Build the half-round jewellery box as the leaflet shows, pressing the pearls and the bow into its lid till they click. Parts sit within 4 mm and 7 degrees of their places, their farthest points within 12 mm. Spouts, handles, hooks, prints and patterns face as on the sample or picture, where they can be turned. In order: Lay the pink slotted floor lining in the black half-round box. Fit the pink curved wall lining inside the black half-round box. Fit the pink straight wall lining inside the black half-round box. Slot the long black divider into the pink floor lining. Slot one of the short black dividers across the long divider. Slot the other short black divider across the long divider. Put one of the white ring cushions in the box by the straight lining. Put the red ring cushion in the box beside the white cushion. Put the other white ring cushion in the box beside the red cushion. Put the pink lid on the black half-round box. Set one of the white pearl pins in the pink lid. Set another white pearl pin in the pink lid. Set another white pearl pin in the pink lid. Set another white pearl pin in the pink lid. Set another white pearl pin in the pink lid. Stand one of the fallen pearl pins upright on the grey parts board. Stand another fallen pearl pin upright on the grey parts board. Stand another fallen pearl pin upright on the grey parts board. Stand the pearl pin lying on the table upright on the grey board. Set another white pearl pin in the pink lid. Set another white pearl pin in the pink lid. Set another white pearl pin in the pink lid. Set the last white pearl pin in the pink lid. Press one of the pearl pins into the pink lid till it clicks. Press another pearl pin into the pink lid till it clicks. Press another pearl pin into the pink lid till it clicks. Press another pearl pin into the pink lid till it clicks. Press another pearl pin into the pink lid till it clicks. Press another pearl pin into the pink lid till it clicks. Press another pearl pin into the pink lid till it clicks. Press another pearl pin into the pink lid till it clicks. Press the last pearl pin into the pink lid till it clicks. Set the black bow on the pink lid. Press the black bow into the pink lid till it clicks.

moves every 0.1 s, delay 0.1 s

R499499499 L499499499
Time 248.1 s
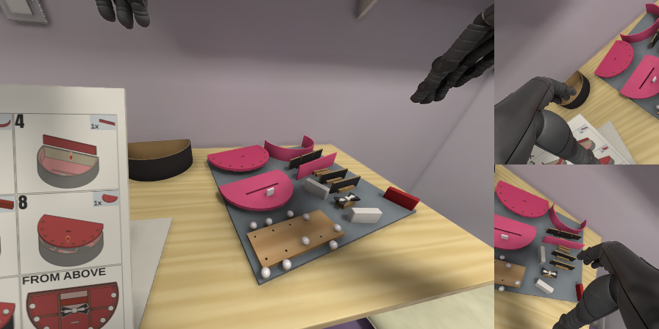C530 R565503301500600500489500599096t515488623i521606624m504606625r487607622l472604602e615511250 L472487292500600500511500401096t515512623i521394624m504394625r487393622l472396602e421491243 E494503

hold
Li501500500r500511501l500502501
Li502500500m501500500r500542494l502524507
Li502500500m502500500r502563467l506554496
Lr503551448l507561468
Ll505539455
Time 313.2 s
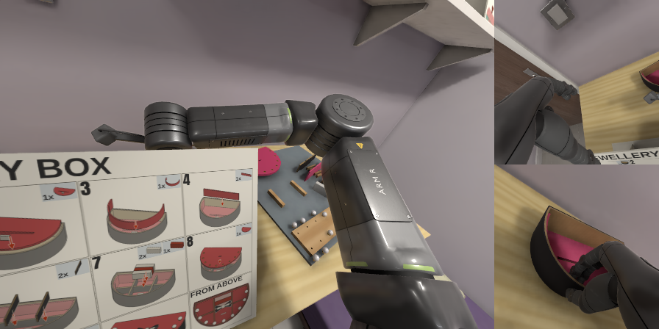C536 R465582337500600500478500598005t515537624i524556625m507556625r490541557l478541551e548523326 L429494285500600500561500421096t515512623i523394624m506394625r490460567l479461560e413499216 E462522

Rr499501499l500501499
Rr499502499
R500502499t501505499i500498499m500498499r500501500
R500501499t500501500i500499500m500499500r501499501l500499500
R501500499t500499500i500501500m500501500
R501499499t500499500i500502500m500502500
R501495499t500498500i500503500m500503500
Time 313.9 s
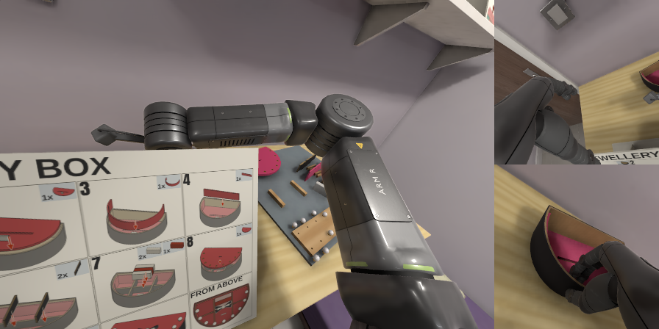C536 R465582337500600500479500598008t515535625i524557625m507557626r491541557l478541551e548523326 L429494285500600500561500421096t515512623i523394624m506394625r490460567l479461560e413499216 E462522

R500491499t500497500i500503500m500503500
R500485499t500495500i500506500m500506500r499500503l500500503e499493497
R500478499r499499504l501499503e501488495
R500473499l501499506
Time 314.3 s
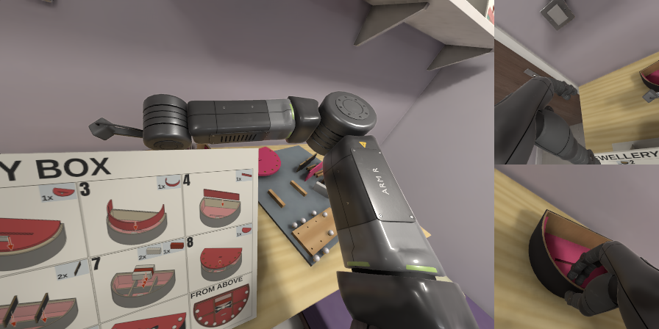C536 R465579337500600500479500598016t515531625i524562625m507562626r490541558l478540552e548522325 L429494284500600500561500421096t515512623i523394624m506394625r490460567l479461560e413499216 E462522

R500472499r500500505l501500504
R500475499r500500504l500500502
R500481499r500501503l500500502
R500489499r500500502
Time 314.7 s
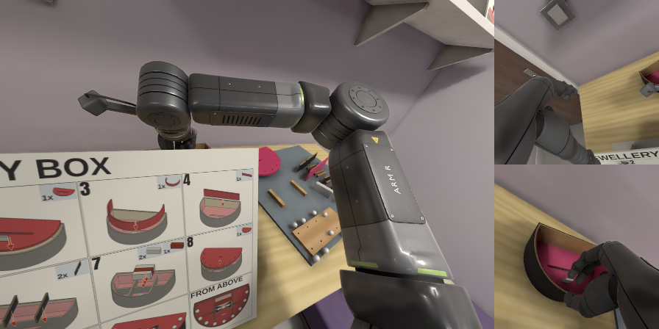C536 R465568337500600500479500598020t515529625i524564625m507564626r490540564l478540557e549517323 L429494284500600500561500421096t515512623i523394624m506394625r490460567l479461560e413498216 E462522

Rr500500502
R501498499l500500501
hold
Rl501500501
R501499499i500499500m499499500
R505500501
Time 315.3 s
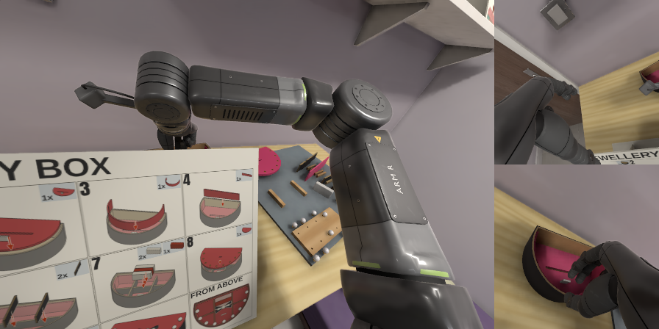C536 R465567337500600500479500598020t515529625i524564625m507564626r490540566l478539559e549516323 L429494284500600500561500421096t515512623i523394624m506394625r490460567l479461560e413498216 E462522

R511500503500499500500
R521500507500497500500
R530499510500496500500
R540500514500495500500e544510500
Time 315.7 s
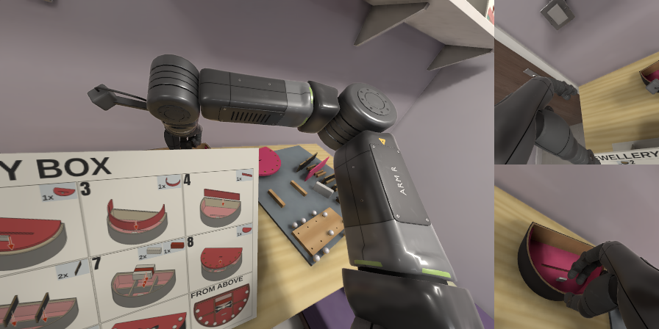C536 R469567339500600500477500597019t515529625i524563625m506564626r490540566l479540559e554518324 L429494284500600500561500421096t515512623i523394624m506394625r490460567l479461560e414498216 E462522

R547500517500494500500e552513497
R551501518500493500500e556520495
R552500518500493500500e555524492
R553501518500493500500e553526488
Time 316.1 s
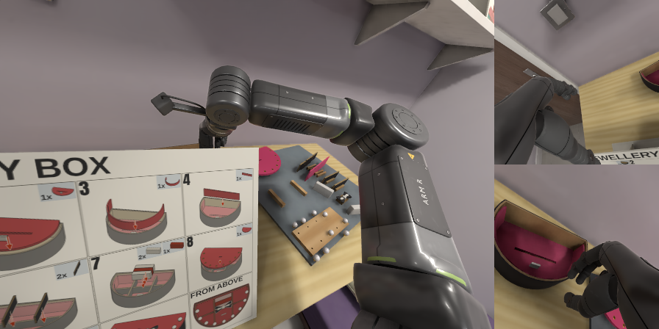C536 R487567345500600500469500595019t515529625i524563625m506564626r490540566l479540559e575523323 L430494284500600500561500421096t515512623i523394624m506394625r490460567l479461560e413498216 E462522

R553501519500493500500e551526484
R553501519500493500500e547527481
R553500518500493500500e541528480
R553501518500493499500e537529479
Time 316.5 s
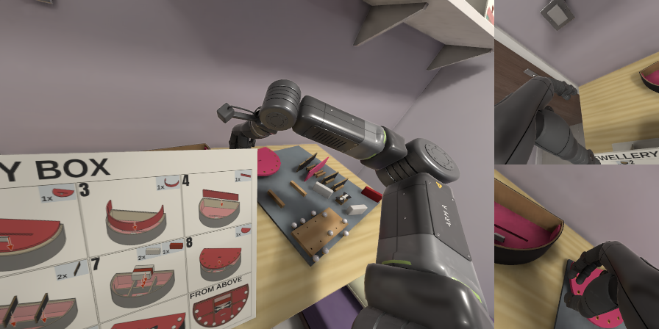C536 R508568354499600500459500591019t515529625i524563625m506564626r490540566l479540559e596534317 L429494284500600500561500421096t515512623i523394624m506394625r490460567l479461560e413499216 E462522

R552500519501492500500e532527478
R552501519501492500500
R553501519500493499500
R553500519500493499500
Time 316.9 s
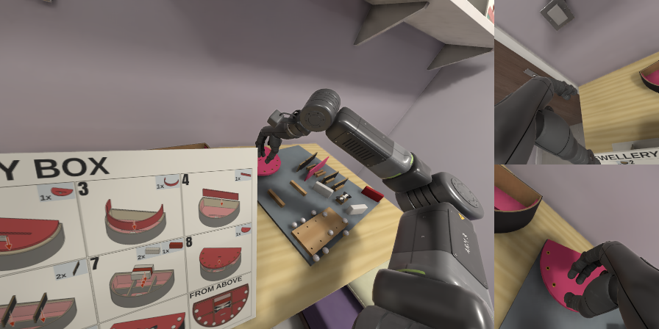C536 R530569362499600500450499587019t515529625i524563625m506564626r490540566l479540559e610546308 L429494284500600500561500421096t515512623i523394624m506394625r490460567l479461560e413499216 E462522

R553501519500493499500
R553501518500493500500
R553501518500493500500
R553500518501492500500
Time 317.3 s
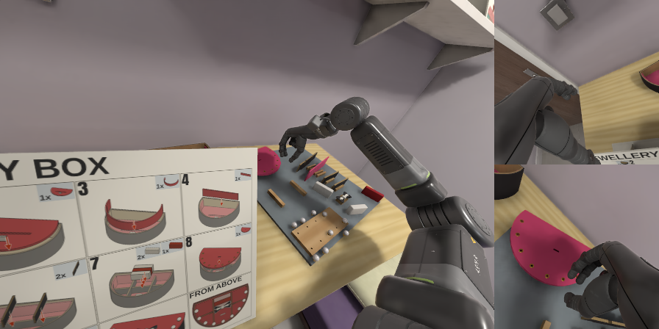C536 R554570372499600500441500581019t515529625i524563625m506564626r490540566l479540559e617555299 L429494284500600500561500421096t515512623i523394624m506394625r490460567l479461560e413499215 E462522

R552500518501492499500
R551500518501493499500
R549501518500493499500
R542500515500494500500
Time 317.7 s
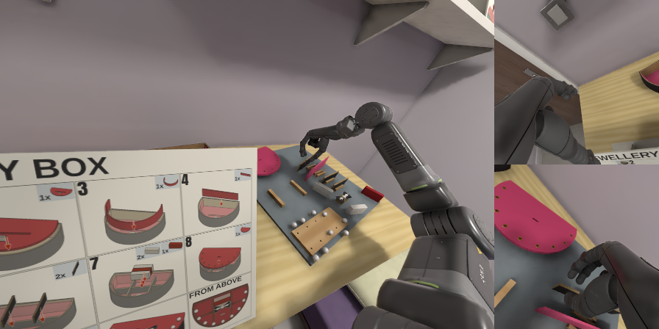C536 R576571380499600500433500574019t515529625i524563625m506564626r490540566l479540559e618555298 L429494284500600500561500421096t515512623i523394624m506394625r490460567l479461560e413499215 E462522

R534500512500495499500
R525500508501497499500
R516500504501498499500
R507499501
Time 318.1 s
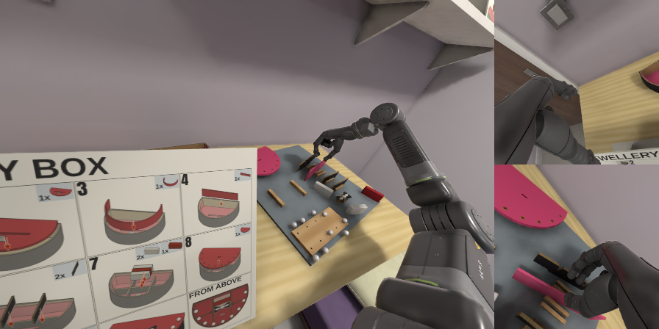C536 R588572384500600500428500570019t515529625i524563625m506564626r490540566l479540559e617554300 L429494284500600500561500421096t515512623i523394624m506394625r490460567l479461560e413499215 E462522

hold
R500498499500500500500
hold
hold
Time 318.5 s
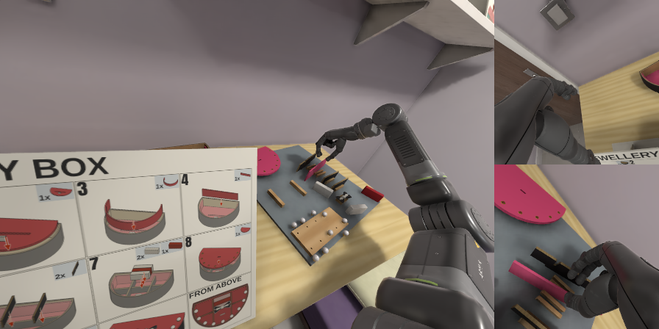C536 R590572385500600500428500569019t515529625i524563625m506564626r490540566l479540559e617554300 L429494284500600500561500421096t515512623i523394624m506394625r490460567l479461560e413499215 E462522

R500504499
R500509499
R501514499
R500515499
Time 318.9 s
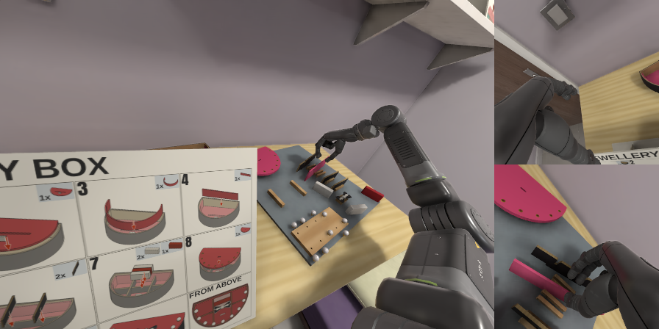C536 R590574385500600500428500569019t515529625i524563625m506564626r490540566l479540559e617554300 L429494284500600500561500421096t515512623i523394624m506394625r490460567l479461560e413499215 E462522

R500514498
R500511498
hold
R500500499
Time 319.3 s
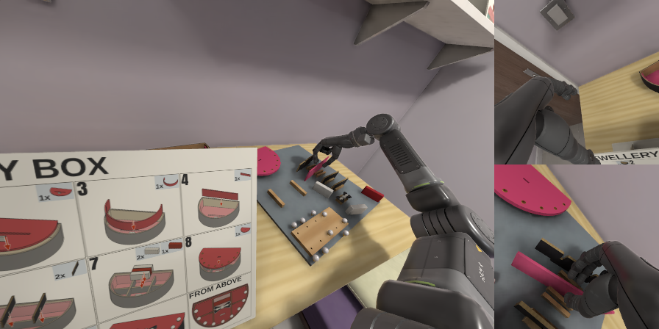C536 R590580385500600500428500569019t515529625i524563625m506564626r490540566l479540559e619556298 L429494284500600500561500421096t515512623i523394624m506394625r490460567l479461560e413499215 E462522

hold
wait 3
R499498498
hold
hold
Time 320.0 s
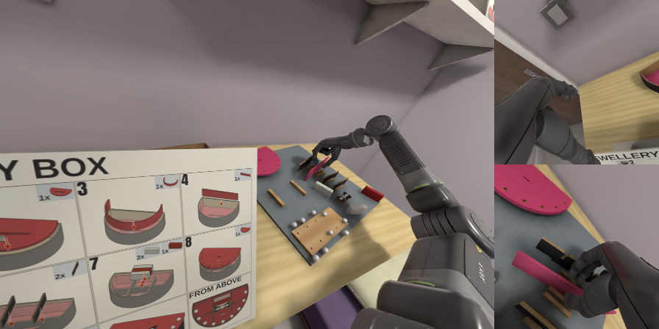C536 R590581385500600500428500569019t515529625i524563625m506564626r490540566l479540559e619556298 L429494284500600500561500421096t515512623i523394624m506394625r490460567l479461560e413499215 E462522

hold
Rt500506500i500495500m500495500
hold
Rt500506500i500495500m500494500
R499498499t500506500i499495500m500494500
Rt500505500i500495500m500494500
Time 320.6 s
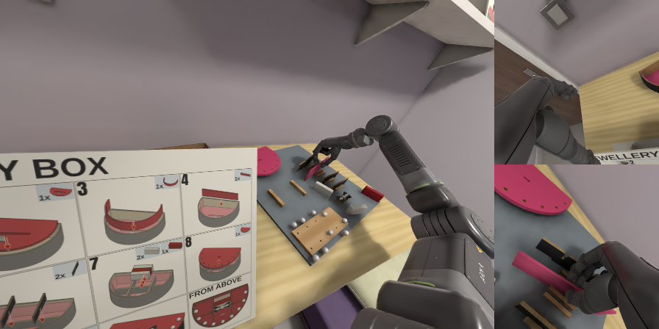C536 R590581385500600500428500569008t515535625i524558625m506558626r490540566l479540559e619556298 L429494284500600500561500421096t515512623i523394624m506394625r490460567l479461560e413499215 E462522

Rt500506500i500495500m500494500
Rt500501500i500495500m500499500
Rt501506498i499499499m500498498
Rt501510496i499498498m500497497r500500497l500500498
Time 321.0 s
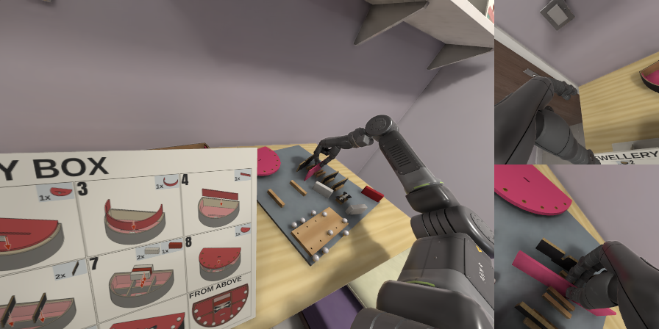C536 R590580385500600500428500569001t515538626i524554626m506554626r490540566l479540559e619556298 L429494284500600500561500421096t515512623i523394624m506394625r490460567l479461560e413499215 E462522

hold
Rt501509497i499496498m500495498r500500497l500500497
Ri499495499r500500497
Rr500500497l501500498
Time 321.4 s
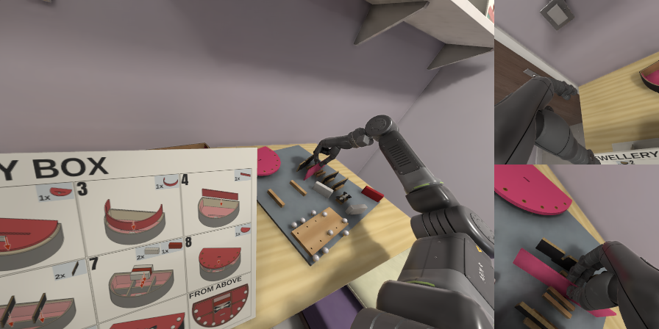C536 R590580385500600500428500569000t515540624i524555625m506554625r490540563l479540557e619556298 L429494284500600500561500421096t515512623i523394624m506394625r490460567l479461560e413499215 E462522

Rr500500497l500501498
hold
Rr500501498l500500498
R500494498r500501498l500501498
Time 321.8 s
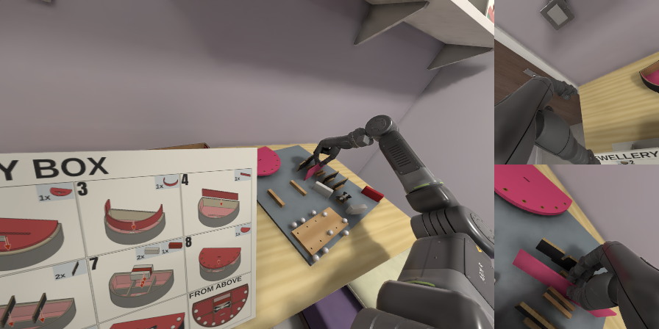C536 R590580385500600500428500569000t515540624i524554626m507554625r490540560l479540554e619556298 L429494284500600500561500421096t515512623i523394624m506394625r490460567l479461560e413499215 E462522

R500489498
R500483499
R499478499r500501499
R497470499
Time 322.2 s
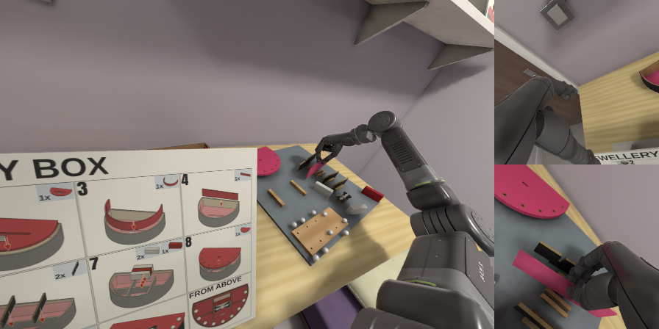C536 R590576385500600500428500569000t515540624i524554626m507554625r490541558l478541553e618555298 L429494284500600500561500421096t515512623i523394624m506394625r490460567l479461560e413499215 E462522

R492466497
R477468495500502500500
R461476493500503500500
R449486492500504499500
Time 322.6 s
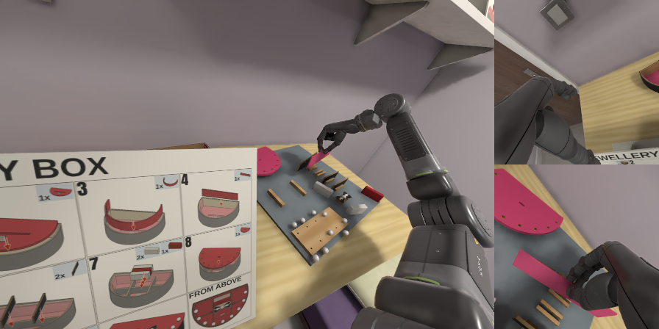C536 R584564384499600500429500570000t515540624i524554626m507554625r490542558l478541552e616552302 L429494284500600500561500421096t515512623i523394624m506394625r490460567l479461560e412499215 E462522

R445493491500504500500
R444496491500504500500
R445496491500504500500
R444497491500504500500e488488511
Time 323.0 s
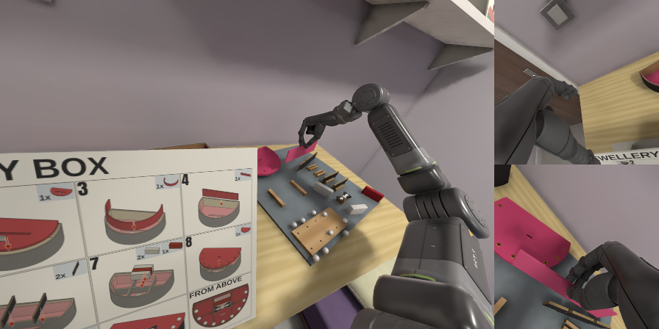C536 R562562381500600500433500574000t515540624i524554626m507554625r490542558l478541552e613550304 L429494284500600500561500421096t515512623i523394624m506394625r490460567l479461560e413499215 E462522

R444497491500504501500e487485512
R444496491500504501500e484483513 Le500498500
R445497491500504500500e479485516
R445497491500504500500e476483517
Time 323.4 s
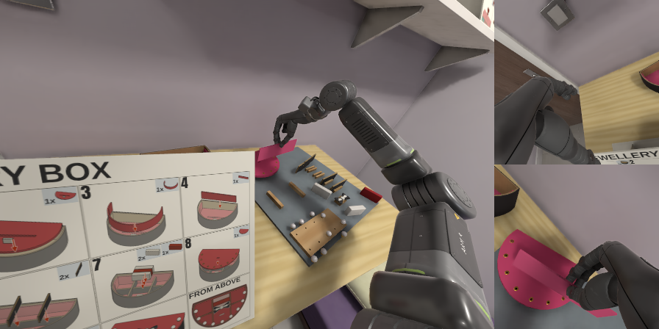C535 R538562379500600500437500578000t515540624i524554626m507554625r490542558l478541552e607545310 L428496285500600500561500421096t515512623i523394624m506394625r490460567l479461560e412499216 E462522

R444497491500504500500e474482517
R444496490501504501500e472480516
R444498490501504501500
R445499491500504500500
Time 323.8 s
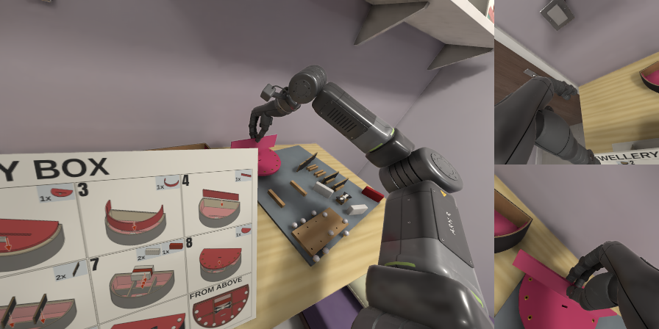C536 R516560374500600500442500581000t515540624i524554626m507554625r490542558l478541552e598536316 L429494284500600500561500421096t515512623i523394624m506394625r490460567l479461560e413498215 E462522

R444500491500504500500
R444500491500504500500
R444499491500504501500e455482512
R444499491501504501500
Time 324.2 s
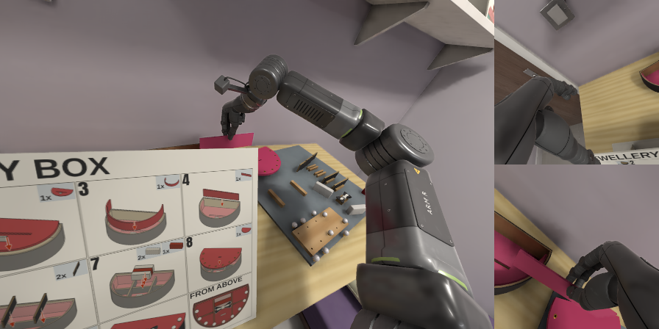C536 R491561370500600499447501585000t515540624i524554626m507554625r490542558l478541552e577528324 L429494284500600500561500421096t515512623i523394624m506394625r490460567l479461560e413498215 E462522

R445499491501504500500
R446501491500504500500
R448500492500504500500
R456499492501503500500e456491499
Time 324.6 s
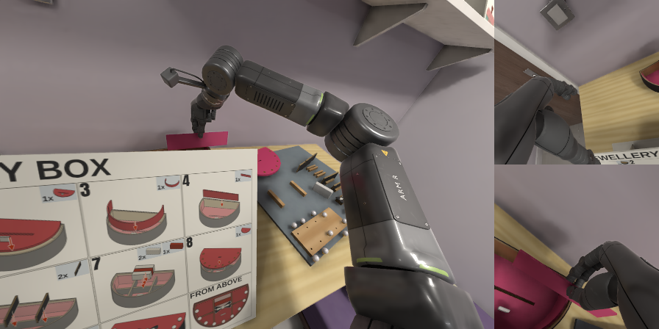C536 R469562367500600499452501588000t515540624i524554626m507554625r490542558l478541552e557524326 L429495285500600500561500421096t515512623i523394624m506394625r490460567l479461560e413499215 E462522

R464498493501503500500
R475498495
R484499496500501501500
R492499498
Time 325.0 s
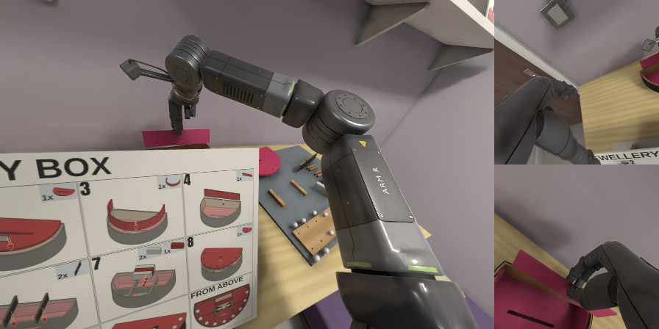C536 R458562365501600500455500589000t515540624i524554626m507554625r490542558l478541552e547521325 L430494284500600500561500421096t515512623i523394624m506394625r490460567l479461560e414498215 E462522

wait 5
R501499499
hold
hold
hold
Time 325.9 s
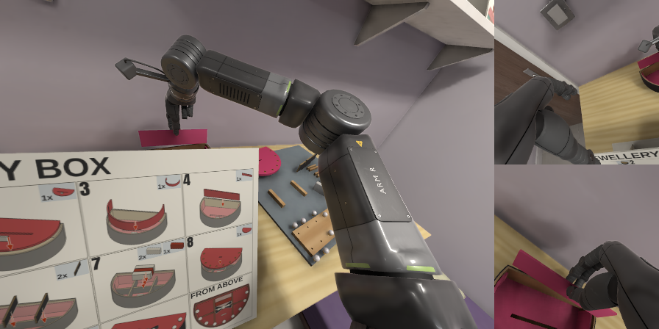C536 R457562365500600500455500589000t515540624i524554626m507554625r490542558l478541552e545521325 L429494284500600500561500421096t515512623i523394624m506394625r490460567l479461560e414498215 E462522

R501499498501498500500
R501500498502496501500
R501501498503494502500
R501502498503492503500
R501502498503492503500
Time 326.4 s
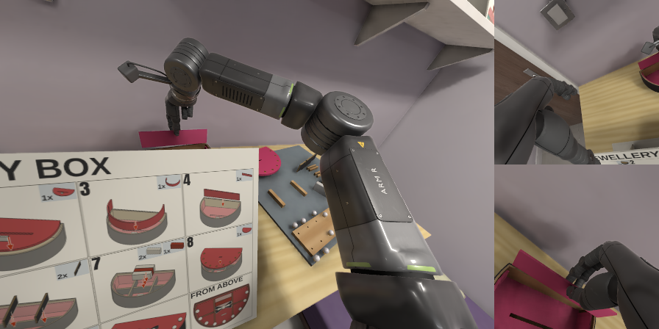C536 R457562365498600503449497586000t515540624i524554626m507554625r490542558l478541552e549523326 L429494284500600500561500421096t515512623i523394624m506394625r490460567l479461560e414498215 E462522

R500501499502494502500
R500500499
hold
hold
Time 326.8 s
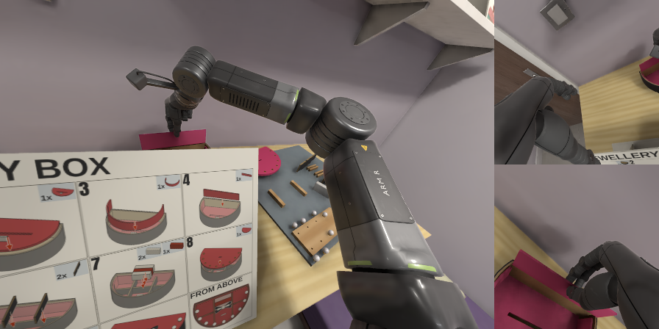C536 R457563365496600505444494582000t515540624i524554626m507554625r490542558l478541552e551524326 L429494284500600500561500421096t515512623i523394624m506394625r490460567l479461560e413498215 E462522

hold
R500502498
R500506498
R499509500501500500500
R498508502
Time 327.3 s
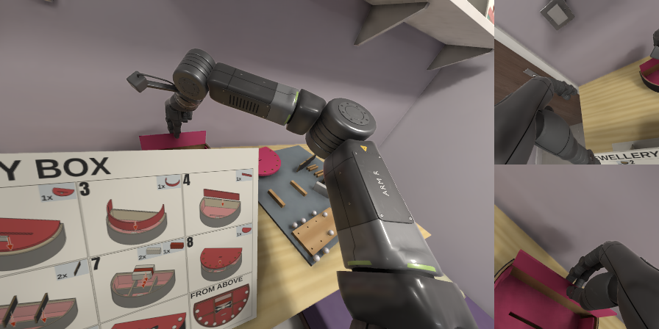C536 R457565365495600505444494582000t515540624i524554626m507554625r490542558l478541552e551525326 L429494284500600500561500421096t515512623i523394624m506394625r490460567l479461560e413498215 E462522

R499509501
R500511499
R501513499
R500512499
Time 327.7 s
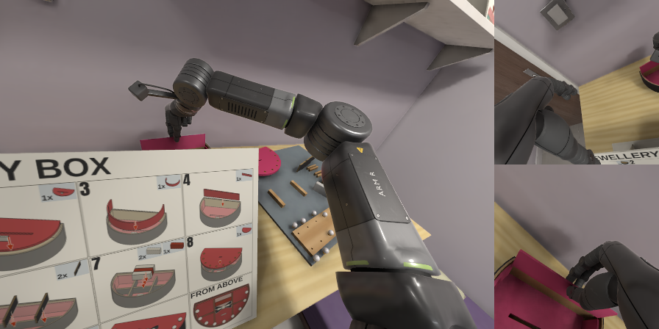C536 R456569366495600506444493582000t515540624i524554626m507553625r490542558l478541552e551527327 L429494284500600500561500421096t515512623i523394624m506394625r490460567l479461560e413498215 E462522

R500511499e499503501
R500510499e498503501
Re498503501
R500502498
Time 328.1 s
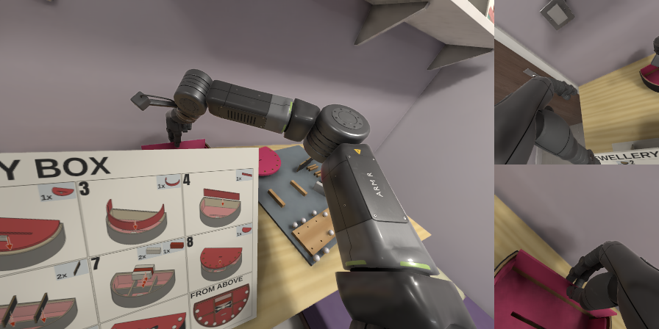C536 R456573366495600506444493582000t515540624i524554626m507553625r490542558l478541552e551528328 L429494284500600500561500421096t515512623i523394624m506394625r490460567l479461560e414498215 E462522

hold
R500499499
hold
Rt500504499i499498499m500498499
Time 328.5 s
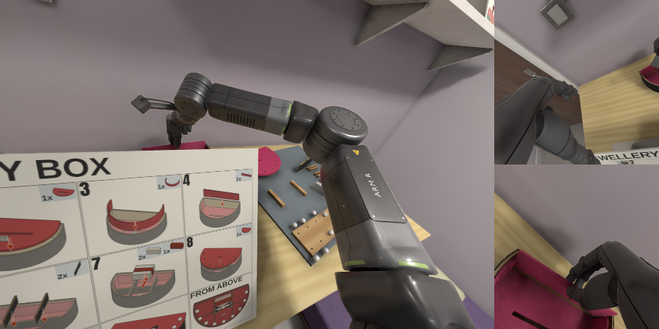C536 R456574366495600505444493582000t515540624i524554626m507553625r490542558l478541552e551529328 L429494284500600500561500421096t515512623i523394624m506394625r490460567l479461560e413498215 E462522

Rt500501500i500501500m500500501
Rt500499500m500501500
Rt500499500i500502500m500502500
Rt500498500i500502500m500502499
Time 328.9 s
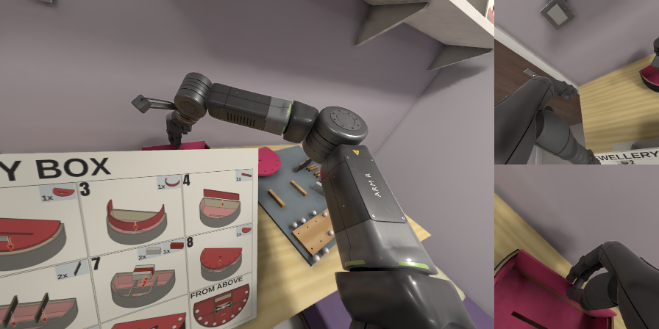C536 R456574366495600505444493582003t515538625i524556626m507555626r490542558l478541552e551529328 L429494284500600500561500421096t515512623i523394624m506394625r490460567l479461560e413498215 E462522

Rt500497500i500503500m500503500
Rt500494499i500506500m500506500r500500502l500499502
Rl500499504
Rt500497500i500503500r500499506
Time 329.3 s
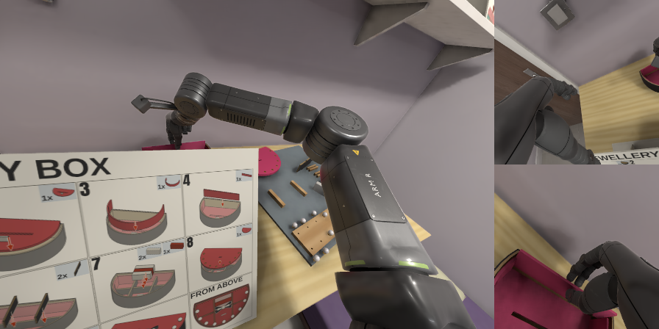C536 R456574366495600505444493582011t515534624i524560625m507559625r490542559l478541553e551529328 L429494284500600500561500421096t515512623i523394624m506394625r490460567l479461560e413498215 E462522

Rl500500503
R500496499r500499505
R500490499r500500502l500500502
R498487501499501499500r500500502
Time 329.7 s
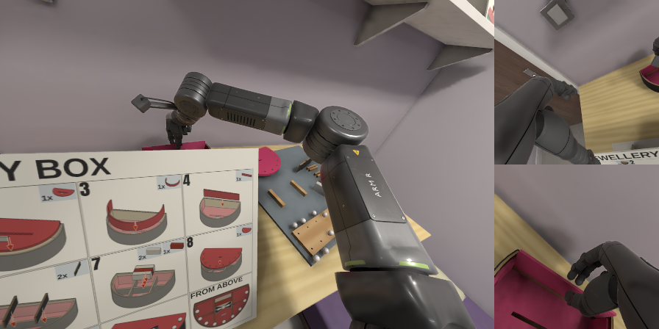C536 R456574366495600505444493582015t515532625i524562625m507561626r490541565l478540557e551529328 L429494284500600500561500421096t515512623i523394624m506394625r490460567l479461560e413498215 E462522

R495489506496502497500
R494495507495502496500l501499502
R496502505l501499501
R499506501499501499500
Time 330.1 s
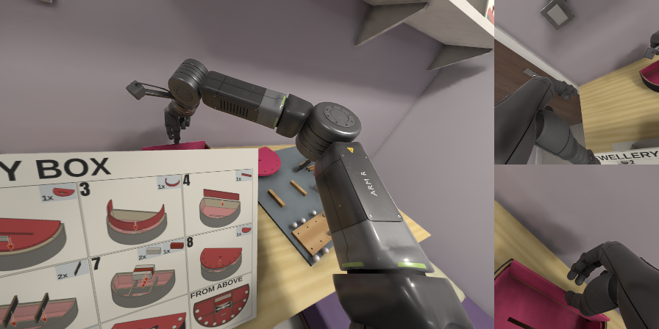C536 R455571368499600500445499584015t515532625i524562625m507561626r490541566l479540559e546528327 L429494284500600500561500421096t515512623i523394624m506394625r490460567l479461560e414498215 E462522

R500508499e496500500
R501509499e498500500
R501510499e499503501
R501510499e498505502
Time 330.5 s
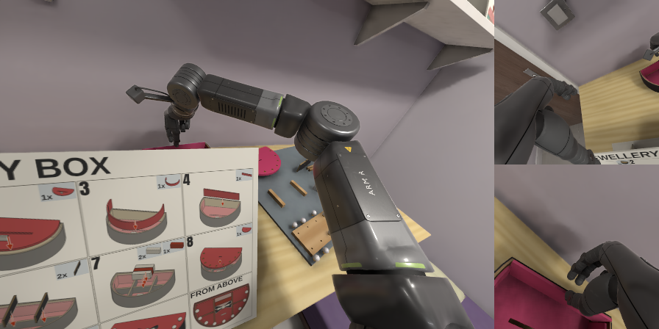C536 R455574368500600500446500584014t515533624i524562625m507561626r490541566l479539559e545528327 L430494284500600500561500421096t515512623i523394624m506394625r490460567l479461560e414498215 E462522

R500509499t500499500e499507502
R501507499e498506502
hold
R500500499t501500500
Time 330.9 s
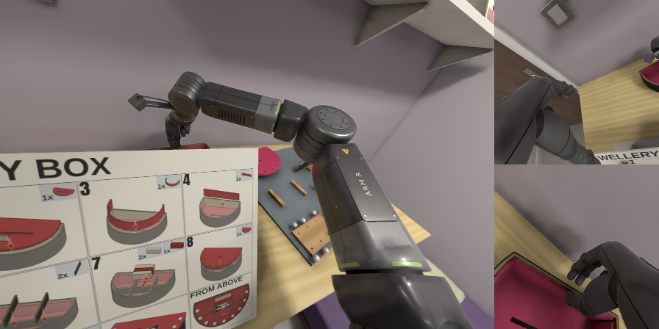C536 R455578368500600500446500584015t515531625i524562625m507561626r490541566l479539559e545529328 L429494284500600500561500421096t515512623i523394624m506394625r490460567l479461560e413499216 E462522

hold
hold
R500494499
R500489499
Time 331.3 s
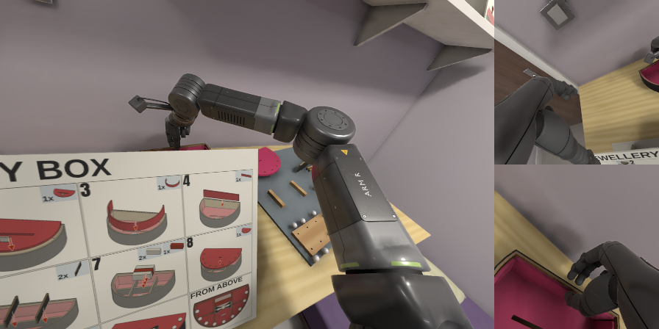C536 R454578368500600500446500584016t515531625i524562625m507561626r490541566l479539559e545530328 L429495285500600500561500421096t515512623i523394624m506394625r490460567l479461560e413499215 E462522

R500482498t500501500
R500478498
R500475499
R500476499
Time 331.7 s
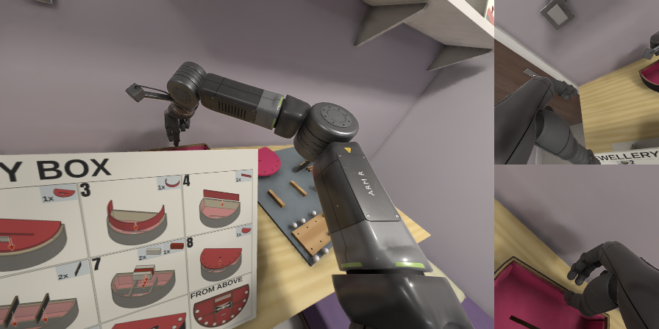C536 R454570368500600500446500584015t516532625i524562625m507561626r490541566l479539559e545527327 L429494284500600500561500421096t515512623i523394624m506394625r490460567l479461560e413499215 E462522

R501480499
R501486499
R500493499
hold
